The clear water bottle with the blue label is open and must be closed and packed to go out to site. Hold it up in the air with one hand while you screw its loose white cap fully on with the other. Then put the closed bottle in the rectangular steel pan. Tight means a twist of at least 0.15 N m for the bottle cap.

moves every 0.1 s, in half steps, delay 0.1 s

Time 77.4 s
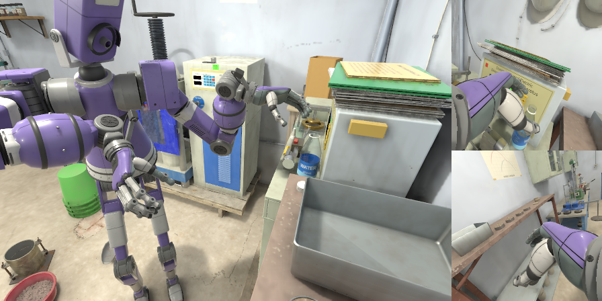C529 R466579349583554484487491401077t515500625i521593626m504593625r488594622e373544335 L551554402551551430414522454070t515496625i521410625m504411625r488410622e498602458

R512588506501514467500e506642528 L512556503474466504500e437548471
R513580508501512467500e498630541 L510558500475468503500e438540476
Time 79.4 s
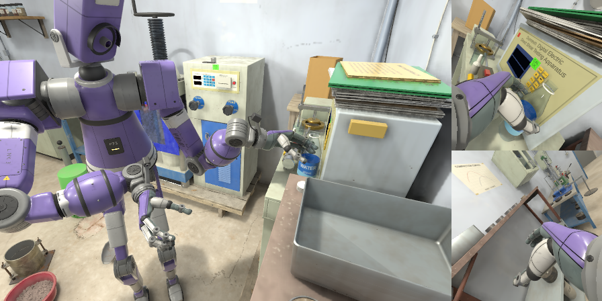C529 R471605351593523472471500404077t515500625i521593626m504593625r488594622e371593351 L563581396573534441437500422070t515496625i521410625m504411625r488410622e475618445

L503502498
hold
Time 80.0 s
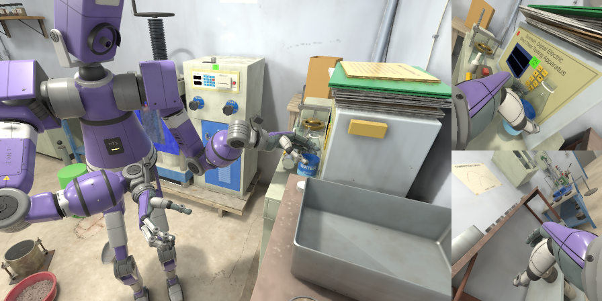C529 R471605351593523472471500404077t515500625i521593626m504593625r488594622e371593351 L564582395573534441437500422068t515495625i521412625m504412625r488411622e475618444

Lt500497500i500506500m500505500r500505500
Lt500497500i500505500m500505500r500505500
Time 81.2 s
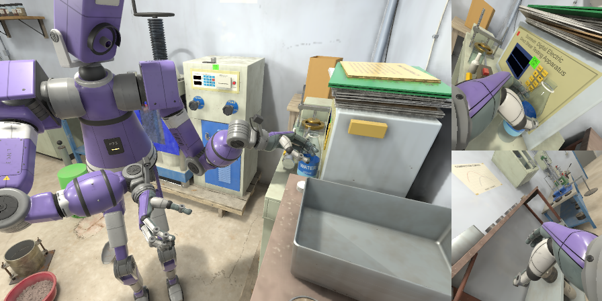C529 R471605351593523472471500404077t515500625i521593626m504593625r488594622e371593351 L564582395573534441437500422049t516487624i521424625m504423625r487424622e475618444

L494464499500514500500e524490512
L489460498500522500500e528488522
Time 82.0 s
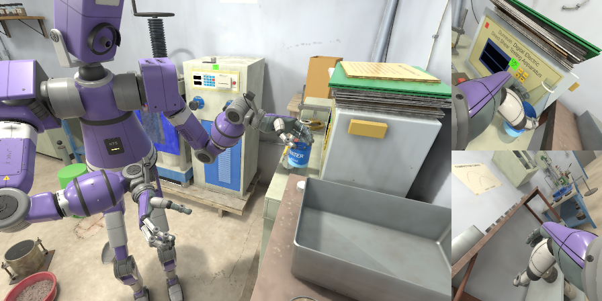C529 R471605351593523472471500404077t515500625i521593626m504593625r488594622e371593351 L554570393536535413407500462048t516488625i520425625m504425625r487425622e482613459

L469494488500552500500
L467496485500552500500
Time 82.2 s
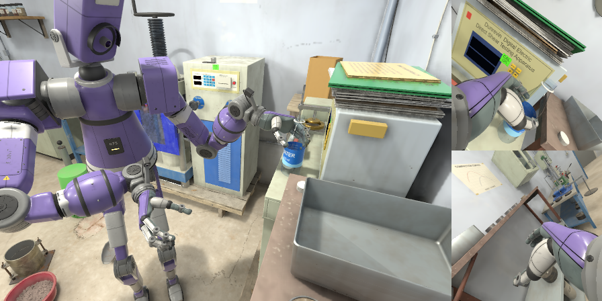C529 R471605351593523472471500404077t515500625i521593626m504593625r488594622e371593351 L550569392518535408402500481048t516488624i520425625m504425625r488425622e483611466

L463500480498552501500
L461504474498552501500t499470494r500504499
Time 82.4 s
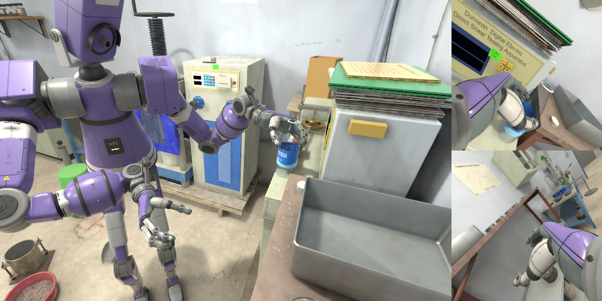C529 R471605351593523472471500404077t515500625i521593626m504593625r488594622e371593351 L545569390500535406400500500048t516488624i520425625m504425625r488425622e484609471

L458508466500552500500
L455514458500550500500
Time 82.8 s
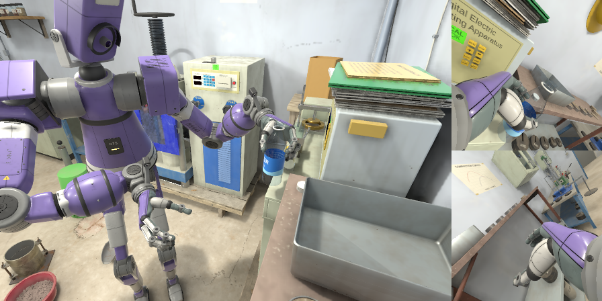C529 R471605351593523472471500404077t515500625i521593626m504593625r488594622e371593351 L534571382465535413407500537048t515488624i520425625m504425626r487425622e488604475

L437532434500534500500
L436538435501528502500
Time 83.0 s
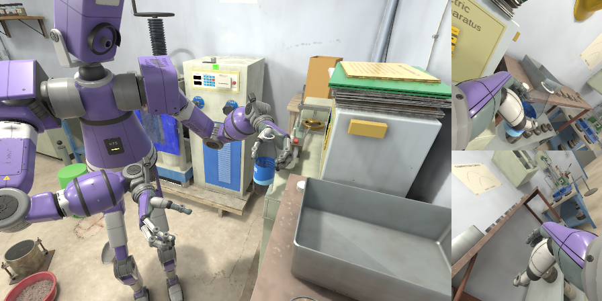C529 R471605351593523472471500404077t515500625i521593626m504593625r488594622e371593351 L526574375453535419414500551048t515488624i520425625m504425626r487425622e490604473

L434544437500520503500
L435550438500514500500
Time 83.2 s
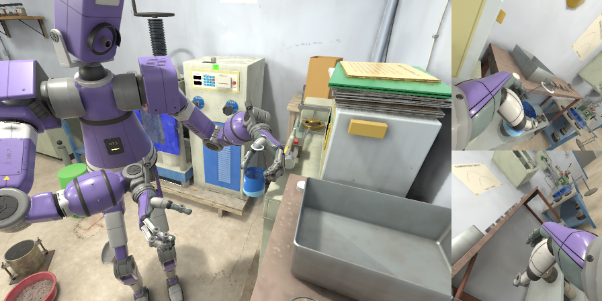C529 R471605351593523472471500404077t515500625i521593626m504593625r488594622e371593351 L519578368445535424419500559048t515488624i520425625m504425626r487425621e490605471

L437550440500510500500
L434550439500510500500
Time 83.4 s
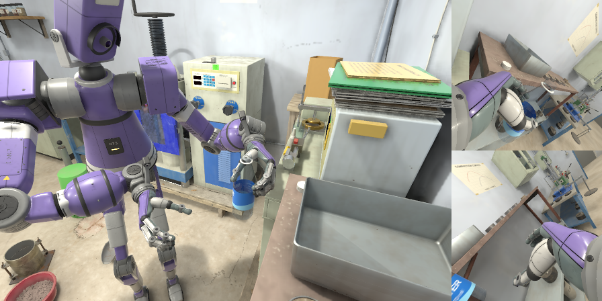C529 R471605351593523472471500404077t515500625i521593626m504593625r488594622e371593351 L512584361441535427422500563048t515488624i520425625m504425626r487425621e489607468

L436544445500510500500
L440536452500508500500
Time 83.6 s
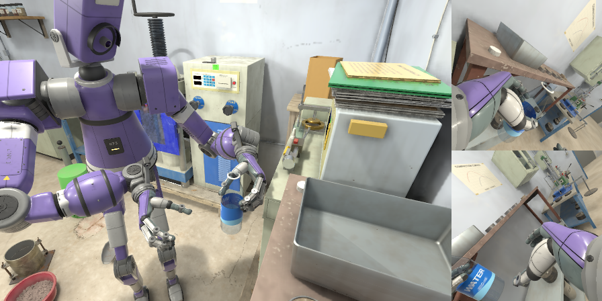C529 R471605351593523472471500404077t515500625i521593626m504593625r488594622e371593351 L504589355438534429425500566048t515488624i520425625m504425626r487425621e486609465

L443526459500506500500
L450518469500504500500
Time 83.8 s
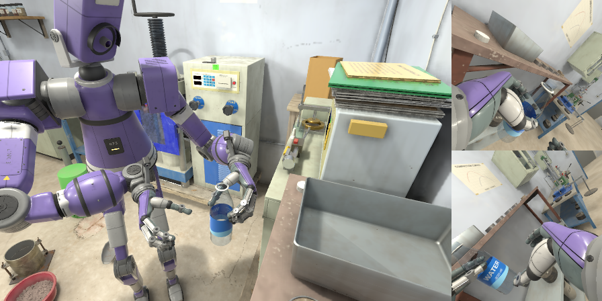C529 R471605351593523472471500404077t515500625i521593626m504593625r488594622e371593351 L497593350436534431427500568048t515488624i520425625m504425626r487425621e484612462

L466510480
L479504491
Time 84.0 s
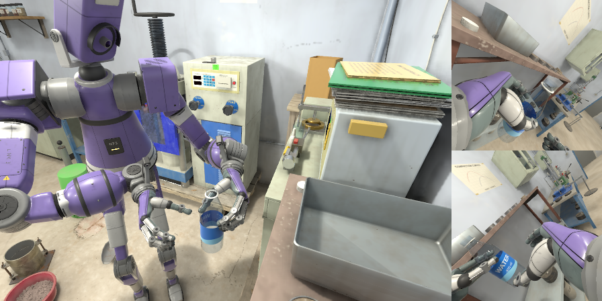C529 R471605351593523472471500404077t515500625i521593626m504593625r488594622e371593351 L492595347435534432428500569048t515488624i520425625m504425626r487425621e482613460

L490502497
hold
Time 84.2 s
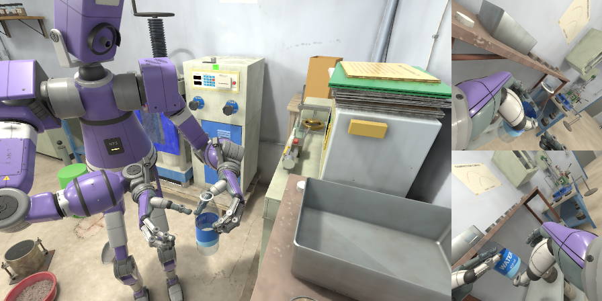C529 R471605351593523472471500404077t515500625i521593626m504593625r488594622e371593351 L491595346435534432428500569048t515488624i520425625m504425626r487425621e481614459

L500500500
hold
R504500499 L500500500500502500500
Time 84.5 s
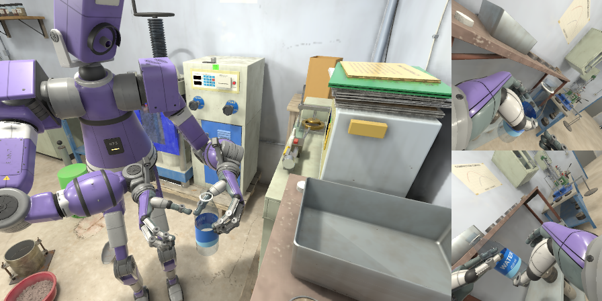C529 R471605351593523472471500404077t515500625i521593626m504593625r488594622e371593351 L490595346435534432427500569048t515488624i520425625m504425626r487425621e481614459

R516498495e507512510
R531496492e512522521
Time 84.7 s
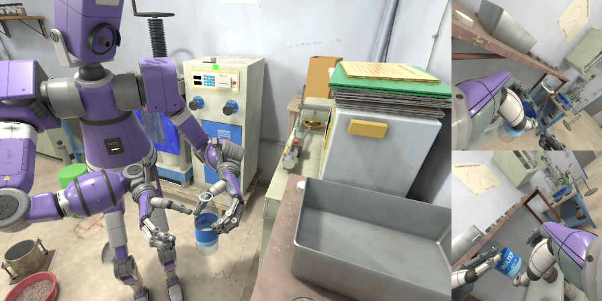C529 R472605351593523472471500404077t515500625i521593626m504593625r488594622e371593352 L490595346435534432428500569048t515488624i520425625m504425626r487425621e481614459

R548496488e524526530
R560494484e533524535
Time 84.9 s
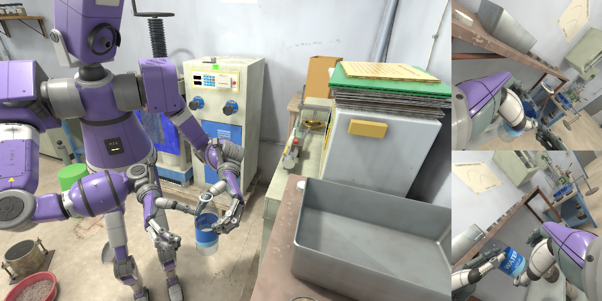C529 R476605350593523472471500404077t515500625i521593626m504593625r488594622e373595354 L490595346435534432428500569048t515488624i520425625m504425626r487425621e481614459

R555496484e535522534
R545496487e528516529
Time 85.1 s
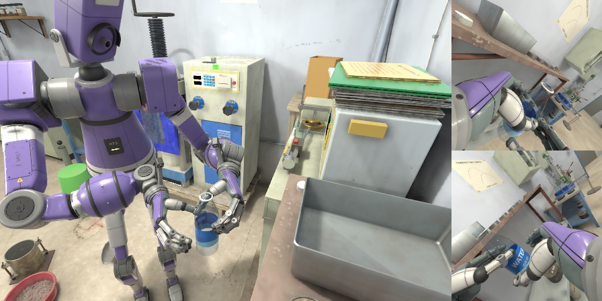C529 R483604348593523472471500404077t515500625i521593626m504593625r488594622e376598357 L490595346435534432428500569048t515488624i520425625m504425626r487425621e481614459

R530498490e520512525
R518498494e512508516
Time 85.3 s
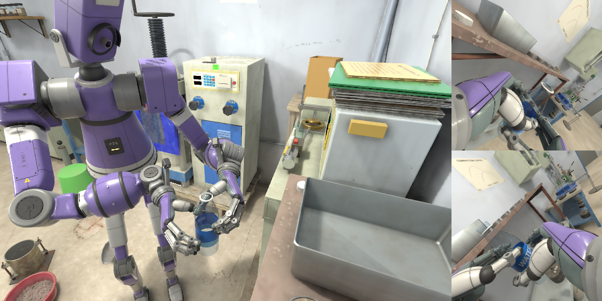C529 R487604346593523472471500404077t515500625i521593626m504593625r488594622e380600361 L490595346435534432428500569048t515488624i520425625m504425626r487425621e481614459

R508500497 L500500500
hold
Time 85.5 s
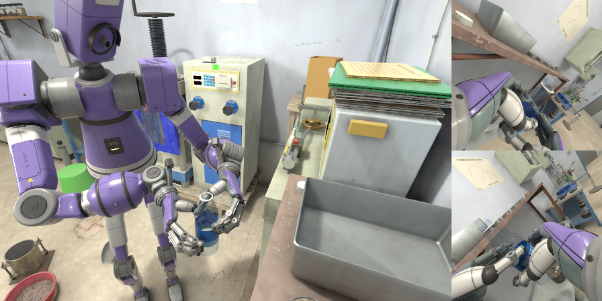C529 R489604346593523472471500404077t515500625i521593626m504593625r488594622e381601362 L490595346435534432428500569048t515488624i520425625m504425626r487425621e481614459

Rt500498500
Rt500503500i500496500m500495500r500495500
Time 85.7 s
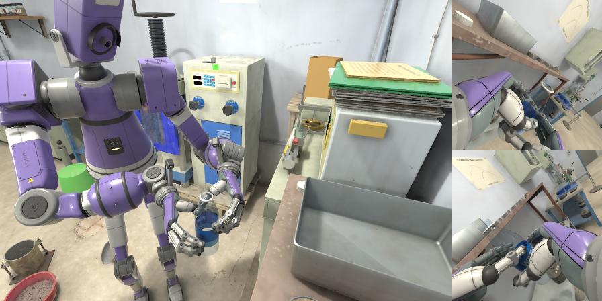C529 R489604346593523472471500404077t515500625i521593626m504593625r488594622e381601363 L491595346435534432428500569048t515488624i520425625m504425626r487425621e481614459

Rt500503500 Lt499470494i500517497m501510497
Ri500496500m500495500r500495500
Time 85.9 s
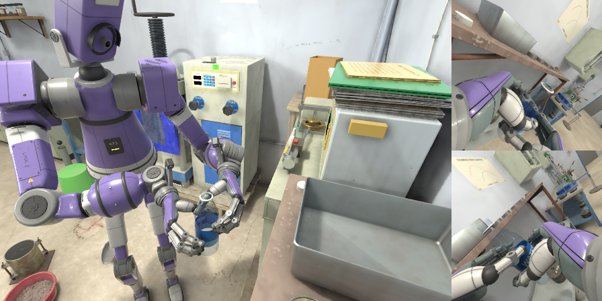C529 R489604346593523472471500404074t515501625i521591626m504591625r488591622e381601363 L491595346435534432428500569048t515488624i520425625m504425626r487425621e481614459

Rt500502500i500496500m500495500r500495500
Rt500502500i500496500m500495500r500495500
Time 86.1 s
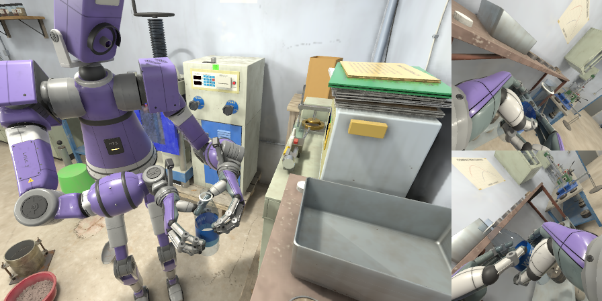C529 R489604346593523472471500404070t515503625i521589626m504588625r488588622e381601363 L491595346435534432428500569048t514488624i521425626m504425625r487425621e481614459

Ri500496500m500495500r500495500
Rt500502500i500496500m500495500r500495500
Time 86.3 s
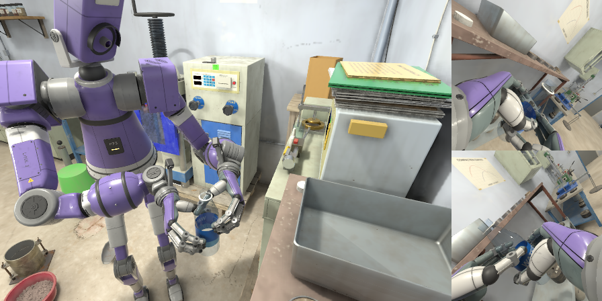C529 R489604346593523472471500404066t515504625i521586626m504584625r488585622e381601363 L491595346435534432428500569048t514488624i521425626m504425625r487425621e481614459

Rt500502500i500496500m500495500r500495500
Rt500502500i500496500m500495500r500495500
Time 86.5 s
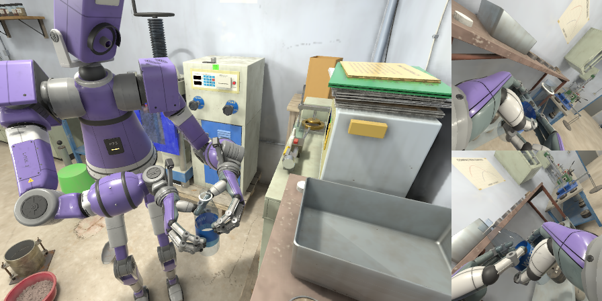C529 R489604346593523472471500404062t515505625i521584626m504581625r488582622e381601363 L491595346435534432428500569048t514488624i521425626m504425625r487425621e481614459

Rt500502500i500495500m500495500r500495500
Rt500503500i500495500m500499500r500495500
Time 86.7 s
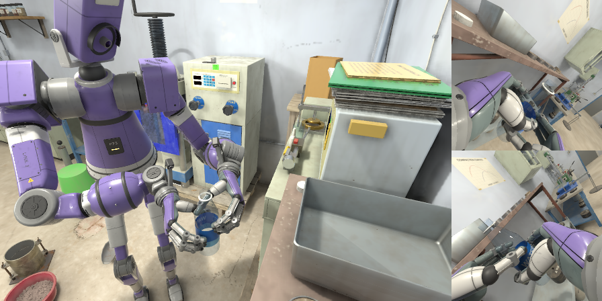C529 R488604346593523472471500404059t515506625i521581626m504579626r488579622e381601363 L491595346435534432428500569048t514488624i521425626m504425625r487425621e481614459

R501500502i500495500m500501500r500500499
Rt500503500i500494500r500501500 Lt501469494m500509497
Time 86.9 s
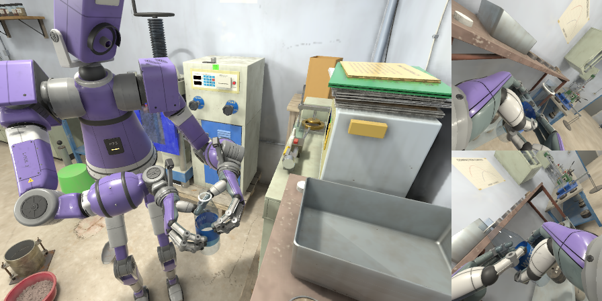C529 R488604346593523472471500404055t515508625i521578626m504578626r488577622e381601363 L491595346435534432428500569048t514488624i521425626m504425625r487425621e481614459

Rt500503500i500499500
Rt500503500
Rt500504499i500495499m500498499r500499500
Rt501515499i500488498m500495499r500497500
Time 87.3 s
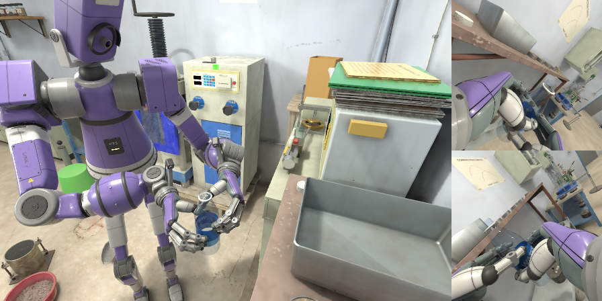C529 R489604346593522472471500404054t515510625i521578626m504579626r487579622e381601363 L491595346435534432428500569048t514488624i521425626m504425625r487425621e481614459

Rt502525496i500482496m500492498r500496499
Rt502528495i499481496m500492498r500495499
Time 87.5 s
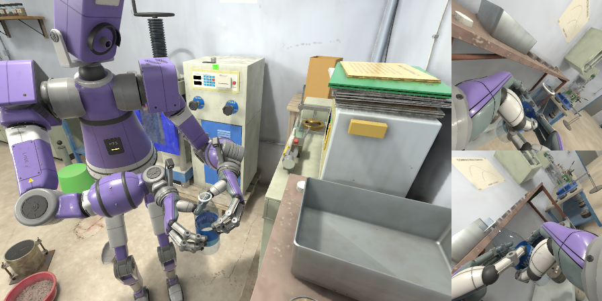C529 R489604346593523472471500404051t515511625i521577625m504578625r487578622e381601363 L491595346435534432428500569048t514488624i521425626m504425625r487425621e481614459

Rt502529494i499480496m500490498 Lt502469493
hold
